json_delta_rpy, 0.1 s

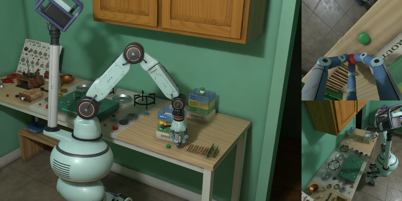R 210 -415 36, 0 -1 -100, 96 28 0, 12, tips 0 -14 145, 12 7 145, -11 7 146. Base. Camera -1435 -1264 1116, 77 48 -41, 53 -85 0

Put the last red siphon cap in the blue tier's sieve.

{"arm": {"position": {"x": 0.0, "y": 0.2, "z": 19.8}, "grip": 0.00}}
